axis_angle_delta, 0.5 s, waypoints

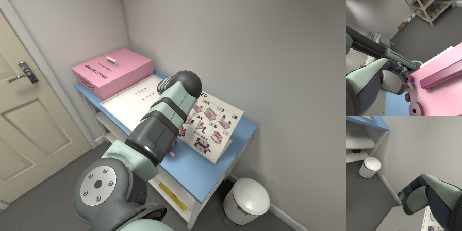R 393 -410 244, -1 0 -100, 94 35 -1, 0, tips 18 37 68, 15 38 104, 5 37 62, -9 34 56. L 323 466 124, 0 0 -100, 88 47 0, 20, tips 13 -23 105, 20 -56 105, 5 -56 106, -8 -34 48. Base. Head 54 46. Camera 103 67 756, 40 57 -72, 81 -58 0

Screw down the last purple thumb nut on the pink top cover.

right position: -0.1 -0.3 -0.1; rotation: 0.97 -0.24 0.08 0.1; thumb: 0.1 0.0 0.0; index: -0.1 0.1 0.0; middle: 0.0 0.0 0.0; ring: 0.0 0.0 0.0
left position: 0.0 -0.2 0.2; rotation: -0.03 0.00 1.00 2.1; gripper: 2.6; thumb: 0.0 0.4 0.0; index: 0.0 -0.5 0.0; middle: 0.0 -0.5 0.0; ring: 0.0 0.1 0.2
base: 0.0 0.0 0.0
head: -0.1 0.0
